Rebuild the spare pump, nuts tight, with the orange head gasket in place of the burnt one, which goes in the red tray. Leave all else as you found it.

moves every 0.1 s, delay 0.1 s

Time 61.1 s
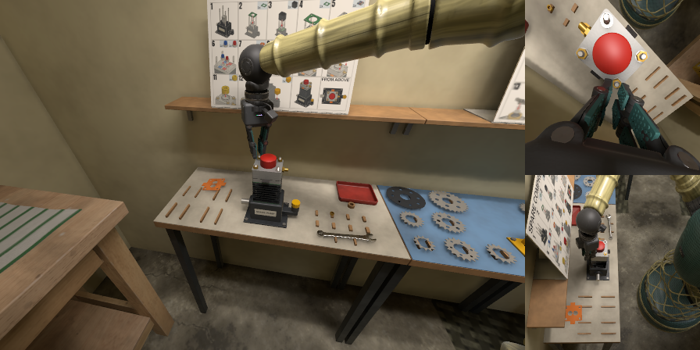C534 R496573388501600500410501457012e593491321

R493500494500449501500e512523516
R495500493500449501500e513522514
R496500492500449501500e512521513
R498500491500449500500e512522513
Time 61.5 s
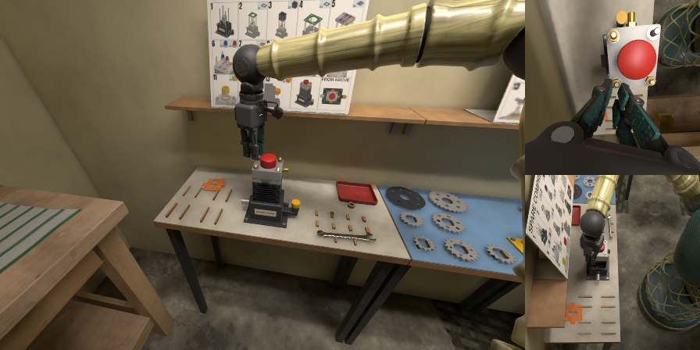C534 R493573385500600500465500406012e598500327

R500501491500453500500e512521511
R501501495499471500500
R501501499499493500510
R501501504499520500507
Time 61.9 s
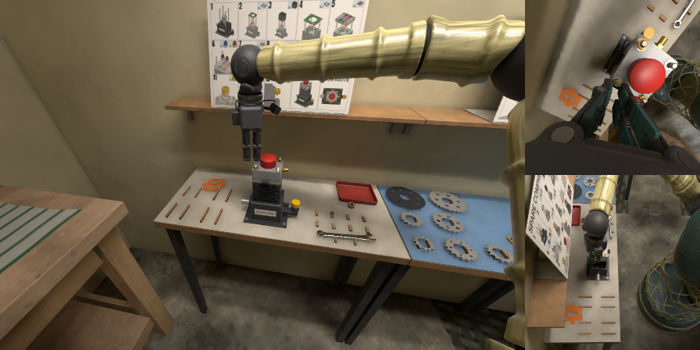C534 R493573383500600500508500400014e601506330

R501501508499541500500e492485492
R501499508500549500500e491482490
R503499508500550500500e490481488
R506499508500551500500e490479486
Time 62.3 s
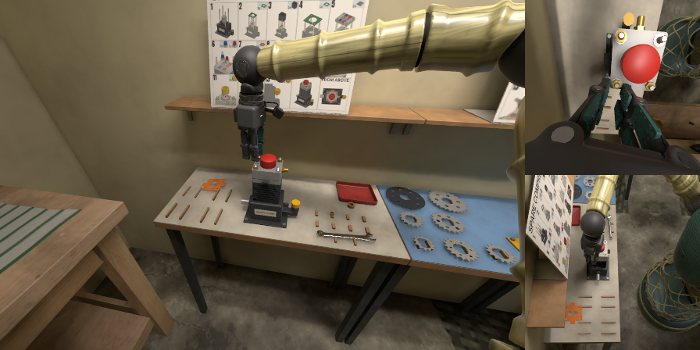C534 R494573386500600500444500417019e597498326

R506499506500551500500e490479485
R507499504500551500500e490479484
R508500503500551500500e489479483
R509500502500551500500e489478482
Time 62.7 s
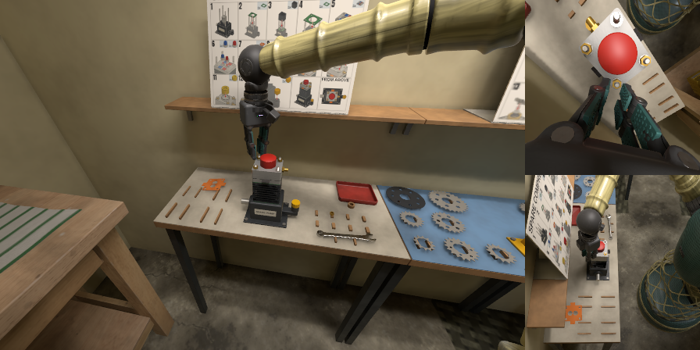C534 R497573388500600500402500480019e592489319

R509499500500547500500
R505499499500529500500
R500499499500506500481
R496500501500480500500
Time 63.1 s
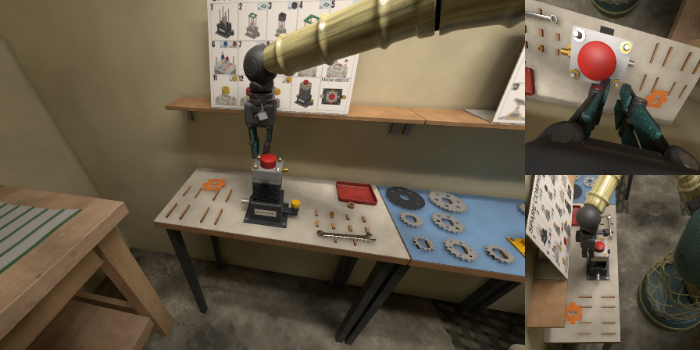C534 R499573388500600500403500523019e589483314

R493500501500460500500e512520517
R491500499500451500500e514525521
R491500497500449500500e513524519
R492500495500448501500e512522517
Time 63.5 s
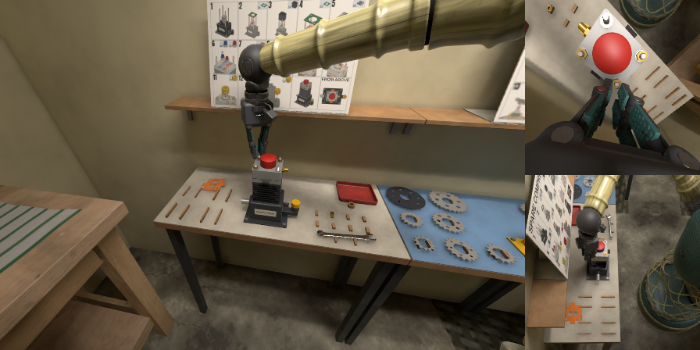C534 R496573388501600500410501457012e594492321

R493500494500449501500e512522515
R495500493500449501500e513522514
R496500492500449501500e513522513
R498501491500449501500e513522513
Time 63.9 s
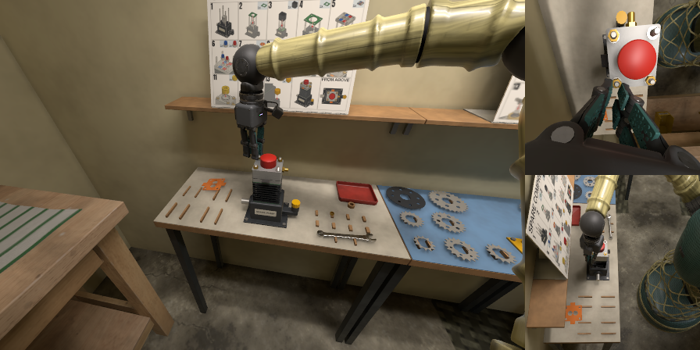C534 R493573385500600500465500406012e598501327

R500501491500453500500e512521511
R501501495500471500500
R501501499499493500510
R501501504499519500507
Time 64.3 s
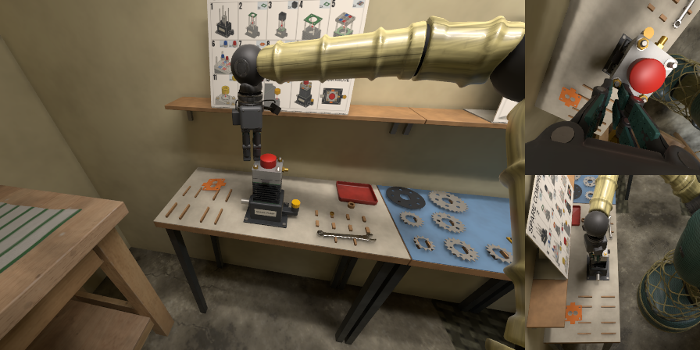C534 R493573383500600500508500400019e601506330

R501500507500540500500e492485492
R501499508500550500500e491482490
R503499508500551500500e490480488
R505500508500551500500e490479486
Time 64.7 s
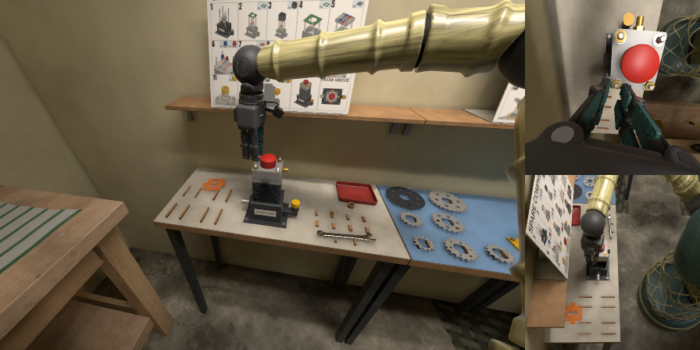C534 R494573386500600500444500417019e597499326

R506500506500551500500e490479485
R508499505499550500500e490479484
R509499503500550500500e490478483
R509500501500551500500e489477481
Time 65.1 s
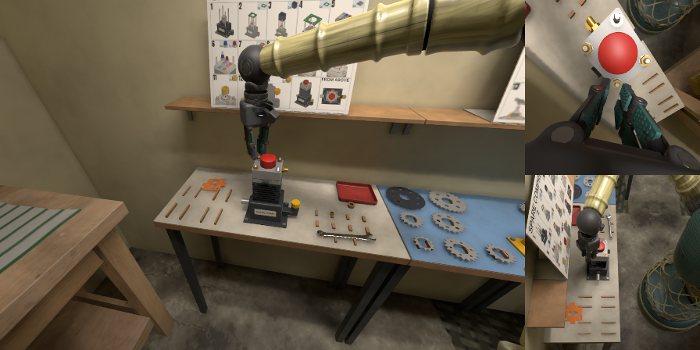C534 R497573388500600500402500479019e593489319

R508499500500547500500e489479482
R505499500500529500500
R501500500500507500481
R496500500500480500500
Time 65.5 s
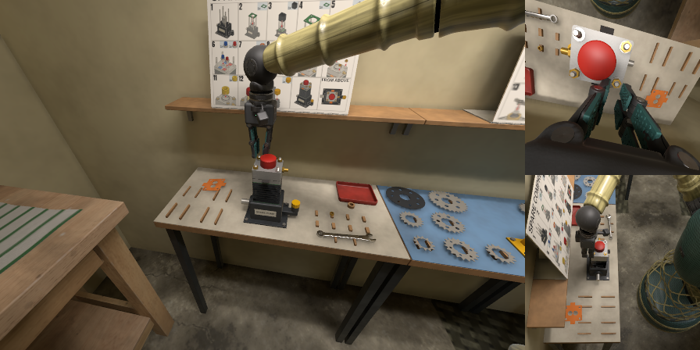C534 R500573388500600500403500523019e590484315

R492500500500459500500e510518516
R491500499501450500500e513523519
R491500497501449500500e512523518
R492500495500449500500e512523517
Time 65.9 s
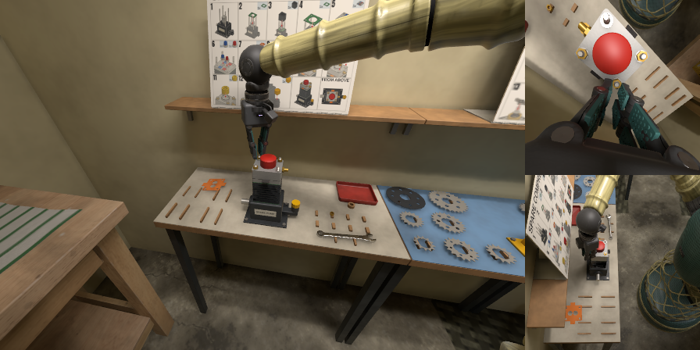C534 R496573388501600500410501457012e594492321

R493500494500449501500e511522516
R495500493500449501500e512522514
R496500492500450501500e512522513
R498500491500450500500e512522512
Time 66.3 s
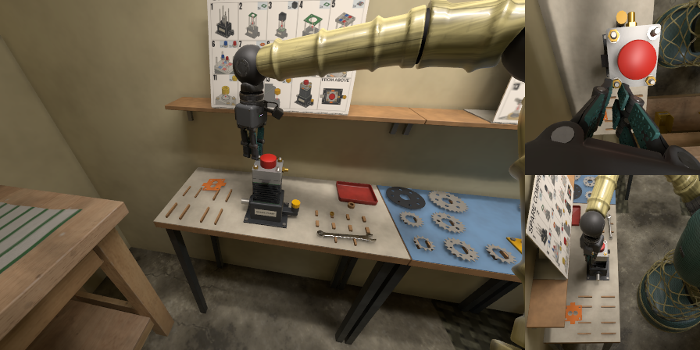C534 R493573385500600500465500406012e598501328

R500500491500453500500e511520511
R501500495500470500500
R501500498
hold
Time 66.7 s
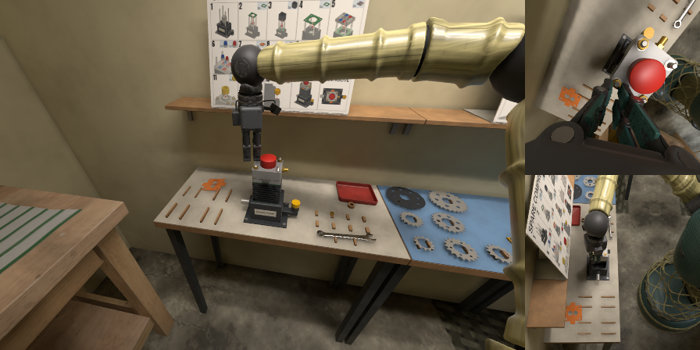C534 R493573382500600500510500401012e601506330

hold
hold
R500500501500504500510
R501500504499522500507
R501500508499541500500e491485492
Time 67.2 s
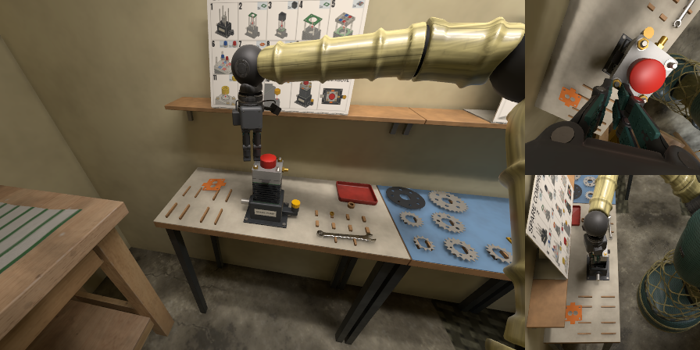C534 R493573383500600500497500400022e600505329

R501500508500549500500e490482490
R503500508500551500500e490481489
R506499508500551500500e490479487
R506500506500550500500e489479486
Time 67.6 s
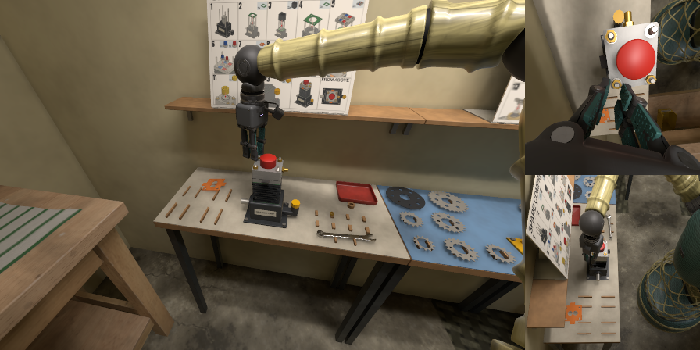C534 R494573387500600500429500430019e596497325

R507499504500550500500e490479484
R508499503500551500500e489479483
R509499502499551500500e488478482
R509500500499547500500e488479482
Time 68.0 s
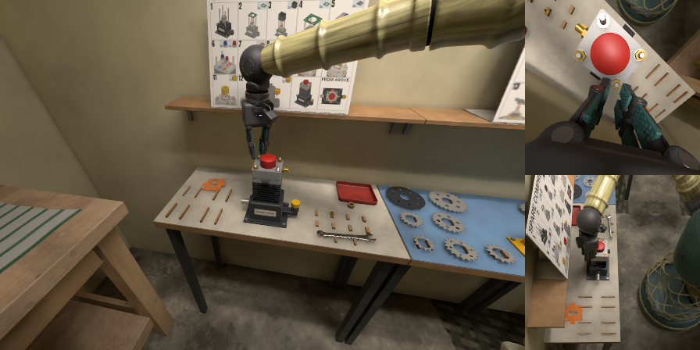C534 R498573388500600499400500499019e591487317

R505500499500529500500e493487488
R501500499501507500481e498497497
R496499501500480500500
R492499500500459500500e510518517
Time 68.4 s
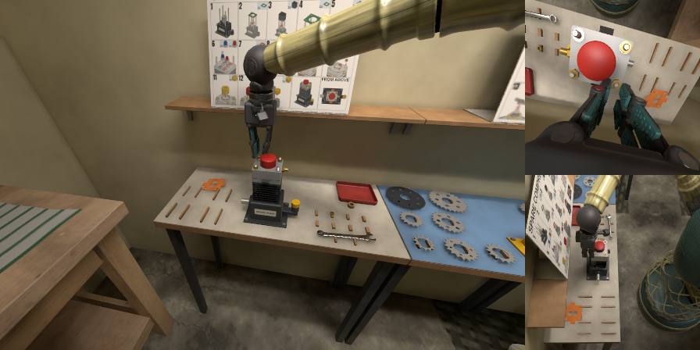C534 R499573388500600500401500512013e591485316

R490499499501450500500e512522520
R490499498501448500500e511523519
R491499496500449500500e511523517
R492499494500449501500e511522515
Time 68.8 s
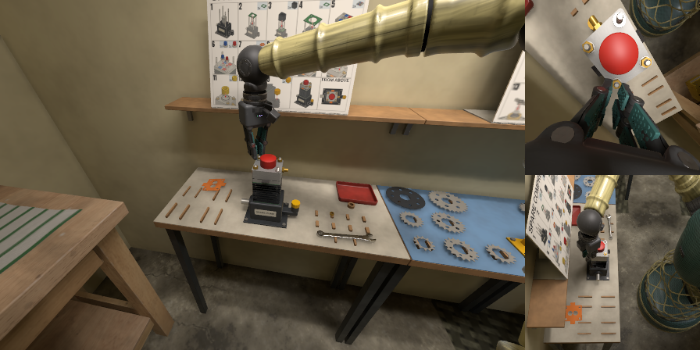C534 R495573387501600500420501440012e595495324

R494499493500449501500e512522514
R495499492500450501500e512522513
R497499491500450501500e512521512
R499499491500453500500e511519510
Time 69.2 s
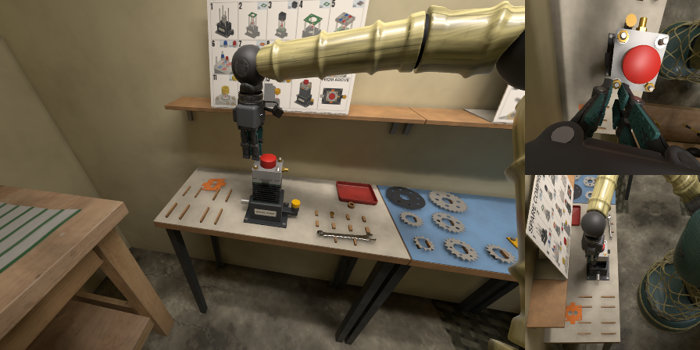C534 R493573384500600500484500401012e600503329

R500499495500470500500
R500500499499493500510
R500500504499520500507
R500500507499541500500e491485492
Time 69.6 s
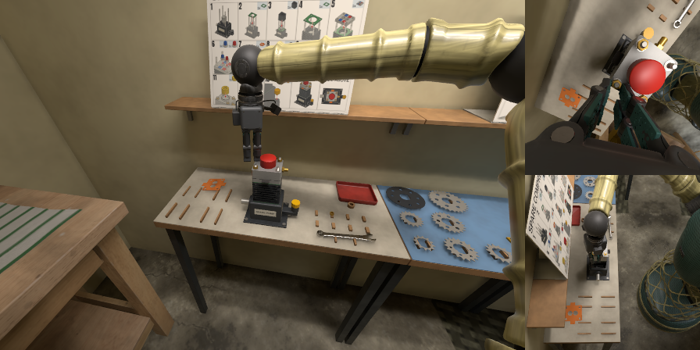C534 R493573383500600500497500400022e600505330

R501499508500550500500e491482490
R504499508500551500500e491480488
R506500508500551500500e490479486
R506500506500550500500e490480486
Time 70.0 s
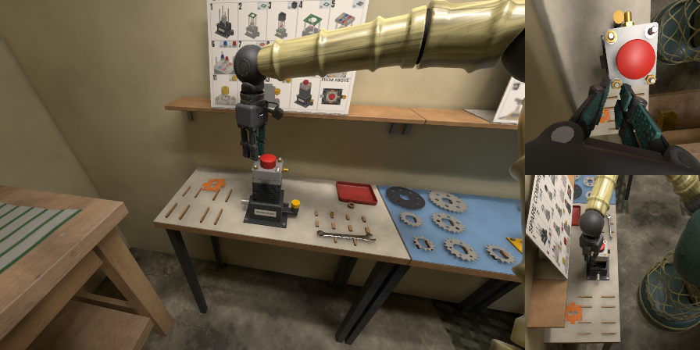C534 R494573387500600500429500430019e596497325

R507499505500550500500e491479485
R508499503500551500500e490478483
R509500501499550500500e489478481
R508500500499547500500e489479482
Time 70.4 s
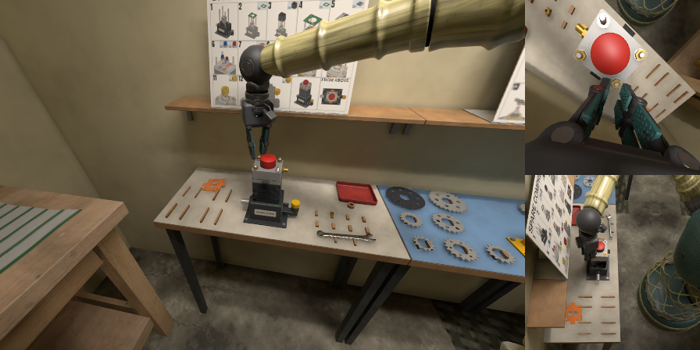C534 R498573388500600499400500498019e592487318

R505499500500530500500e493487488
R501499500501507500481
R496500500500480500500
R493500500500459500500e510518517
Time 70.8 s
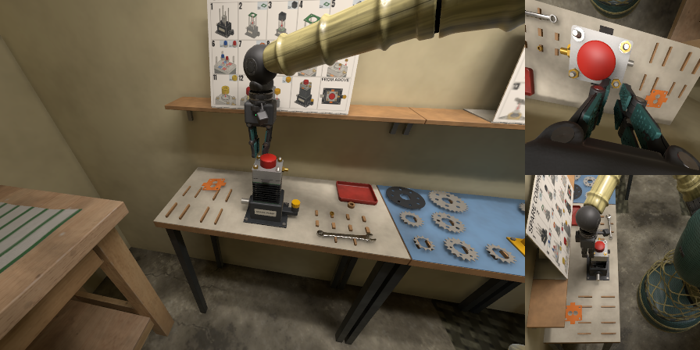C534 R499573388500600500401500512013e591485316

R490500499501450500500e512523520
R490500497501449500500e512523519
R491500496500448500500e511523517
R492500494500449501500e511522515
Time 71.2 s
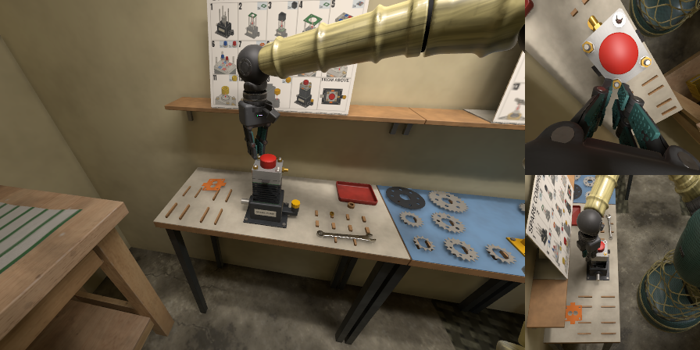C534 R495573387501600500420501440012e595495324

R494500493500449501500e512522514
R496500492500449501500e512522513
R497500491500450501500e512522512
R499500491500453500500e511521511
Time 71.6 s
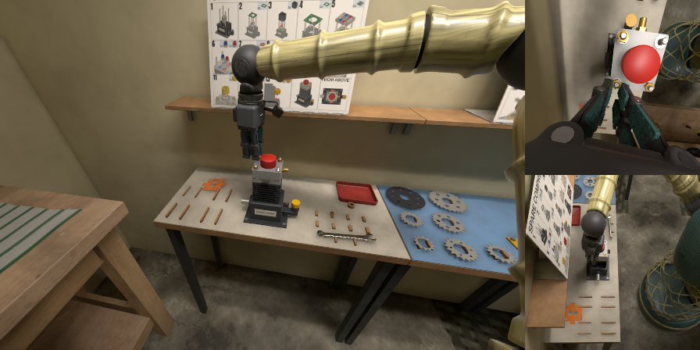C534 R493573384500600500484500401012e600504329

R500500494499470500500e507513507
R500500499499493501510
R500500504500520500507
R501500507500541500500e491484492
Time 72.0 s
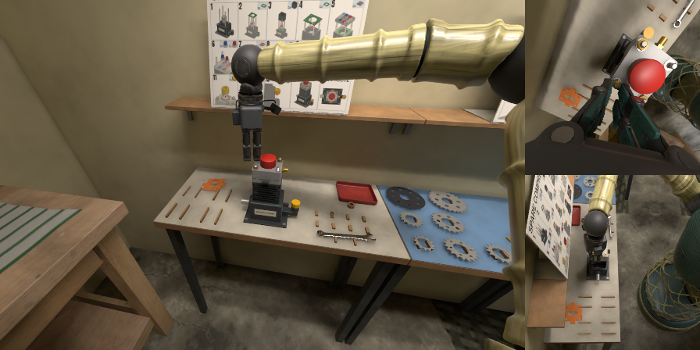C534 R493573383500600500497500400021e600505330

R501499508499550500500e490483491
R504500509499551500500e490481489
R505500508500550500500e490480487
R506499506500551500500e491479485
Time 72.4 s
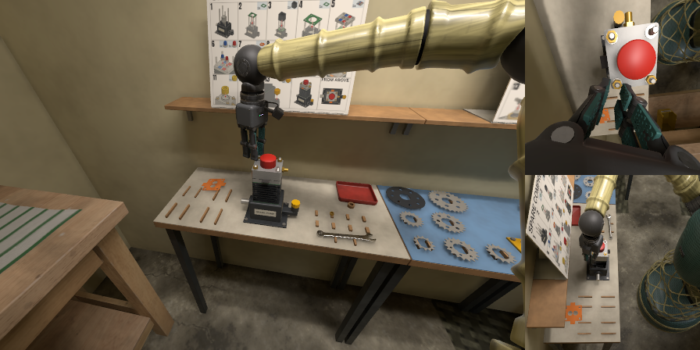C534 R494573387500600500429500429019e596497325

R507499504500551500500e491479484
R509499503500550500500e490478483
R509500501500550500500e489478482
R508499500500547500500e489479482
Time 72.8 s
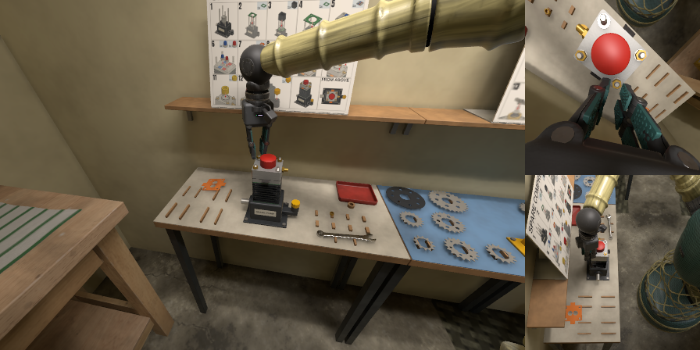C534 R498573388500600500400500499019e592488318

R505499500500529500500
R501500500500507500481
R496501500500480500500
R492500500500459500500e510519516
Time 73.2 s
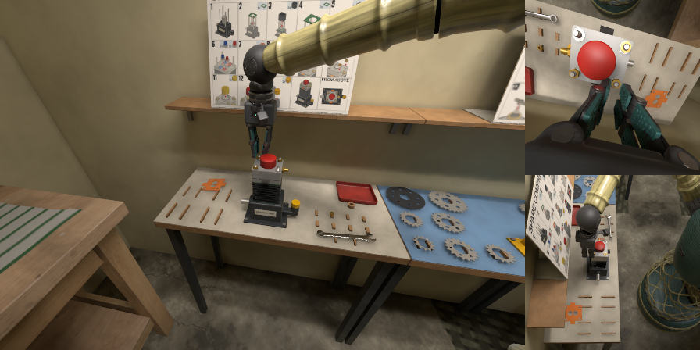C534 R499573388500600500401500512013e591486316

R490499499500451500500e512523520
R491499498500449500500e512523519
R491499496501449501500e511522517
R492499494501449501500e511522515
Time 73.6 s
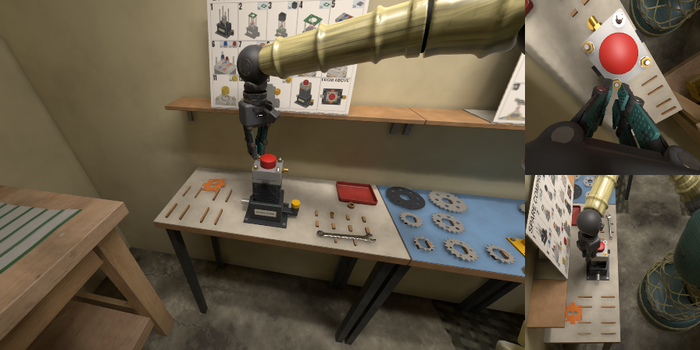C534 R495573387501600500420500441012e595495324

R494499493500449501500e511522514
R495499492500449500500e511522513
R497499491500449500500e511521512
R499499491500453501500e511520510
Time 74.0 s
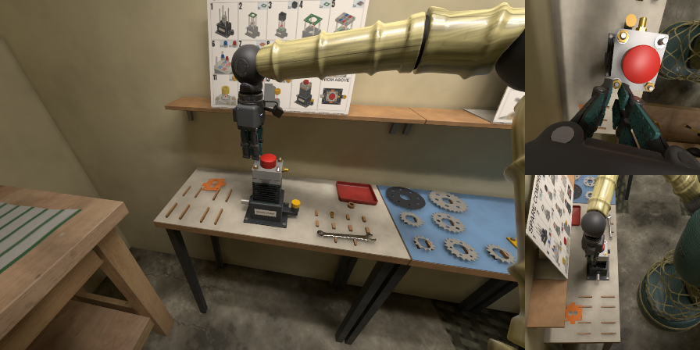C534 R493573384501600500484501401012e600504329

R500499495499471501500
R500500498
hold
R500500500500500499500
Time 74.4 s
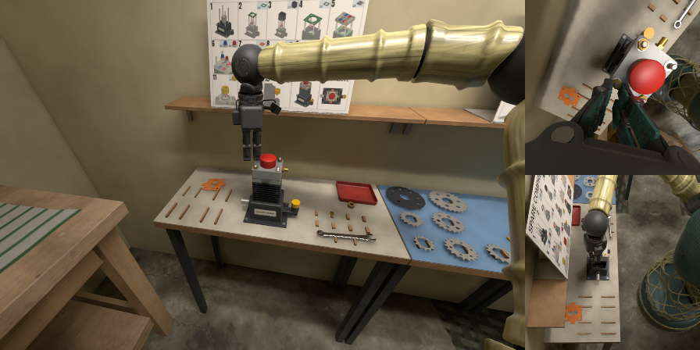C534 R493573382500600500510500400012e602507331

hold
hold
hold
R500500501500504500510
R500500504500521500507
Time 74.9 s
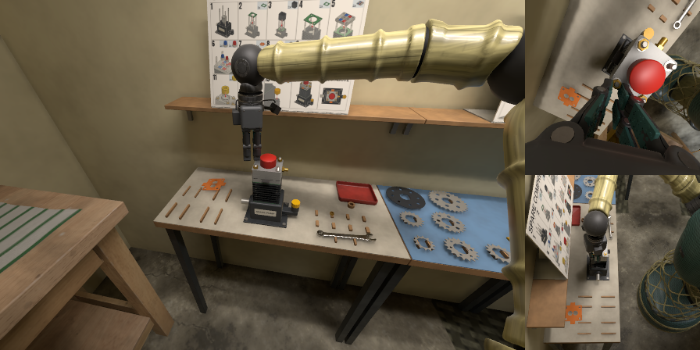C534 R493573382500600500509500400012e601507331

R500500507500540500500e492484492
R501499508500549500500e490482491
R504499509500550500500e490481489
R506500508500551500500e490480487
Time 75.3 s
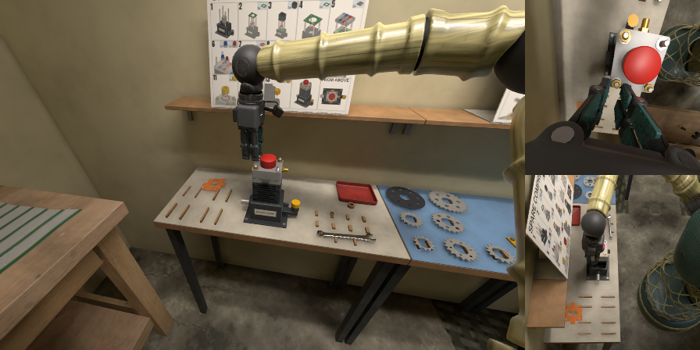C534 R493573386500600500452500412019e598500327

R506499506499551500500e490480486
R507499504500551500500e491479485
R508499503500551500500e491478483
R509500501500550500500e489478482
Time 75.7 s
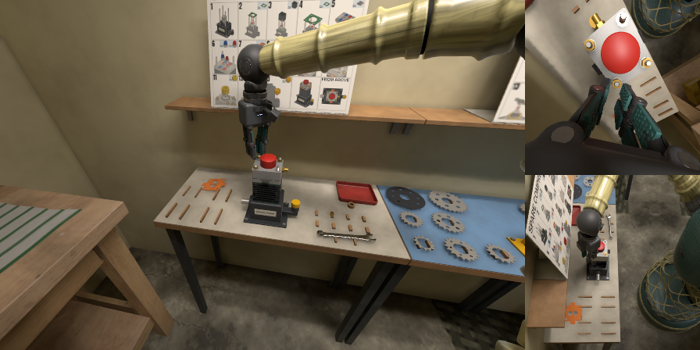C534 R497573388500600500404500471019e593490320

R508500500500546500500e489479482
R505499500500529500500e493487488
R501499500500507500481
R496500500500480500500
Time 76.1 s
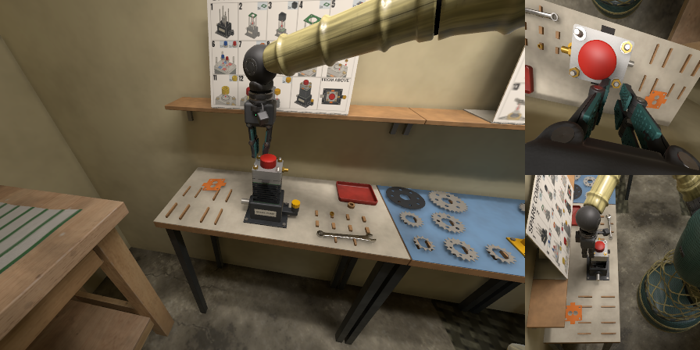C534 R499573388500600500403500524019e591485315

R492500500500460500500e510518516
R490500499500451500500e512523520
R490500497500449500500e511523519
R491500495501449500500e511523517
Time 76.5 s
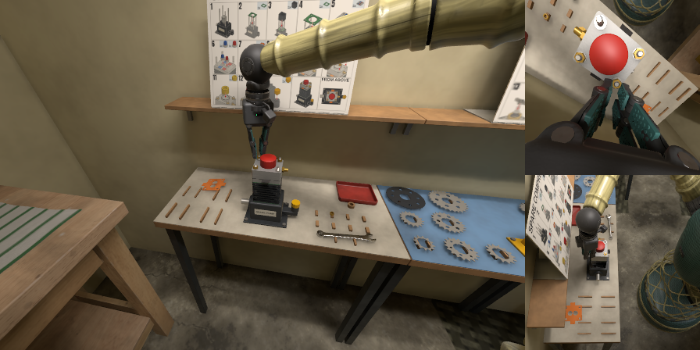C534 R496573388501600500406500466012e594493322

R492500494500448501500e511522515
R494500492500448501500e511522514
R495500492500449501500e512522513
R497500491500450501500e512522512
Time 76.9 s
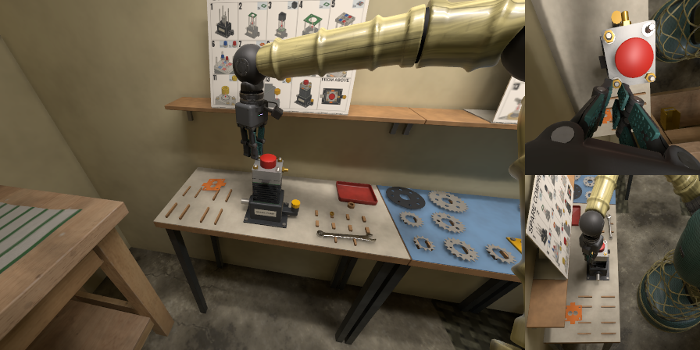C534 R493573385501600500457501410012e599502328

R499500491499453501500e511520510
R500500495499471500500e507513507
R500500499500493500510
R500500504500520500507
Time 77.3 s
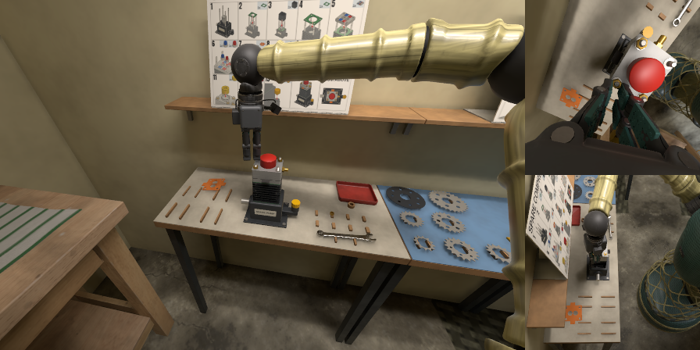C534 R493573382500600500509500400013e601507331

R501500507499541500500e491485492
R501499508499549500500e490483490
R503500509500551500500e491481489
R505499508500551500500e491479487
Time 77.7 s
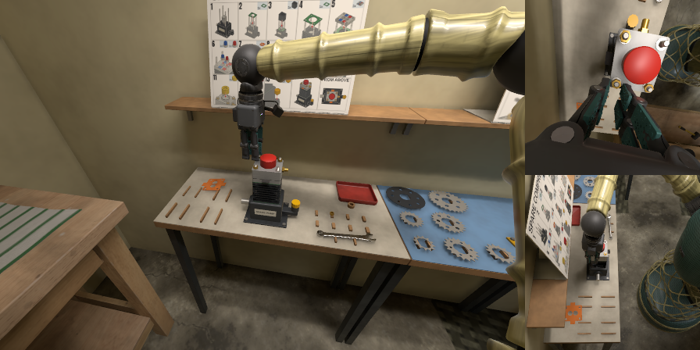C534 R493573386500600500452500412019e598500327

R506499506500551500500e491479485
R508500504500550500500e491479484
R509500503500550500500e491478483
R509499501500551500500e490478482
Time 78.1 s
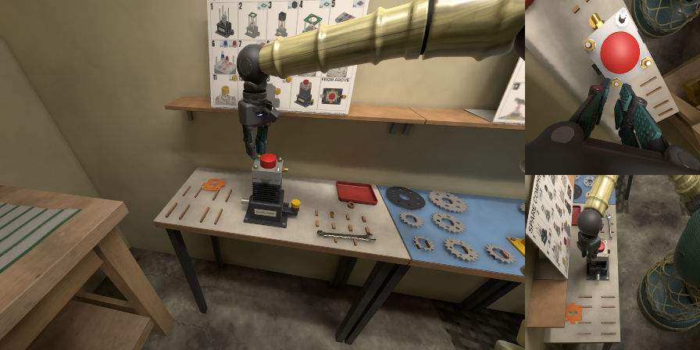C534 R497573388500600500405500470019e594491320

R508499500499547500500e489479482
R505499500500529500500e493487488
R501499500500507500481
R496501500500480500500
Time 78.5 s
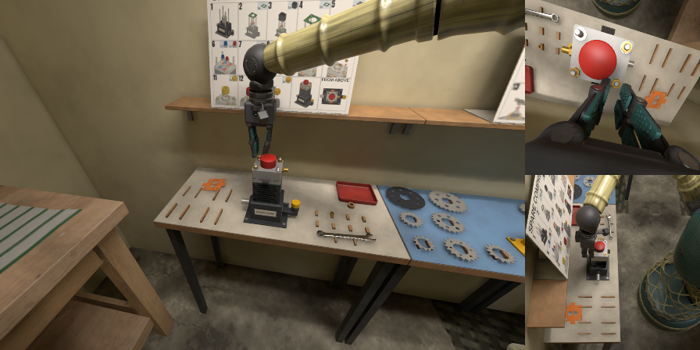C534 R500572388500600500403500524019e591485316

R492500500500459500500e509518516
R490500499500450500500e511523519
R490500497501449501500e512523518
R491500495501449501500e512522517
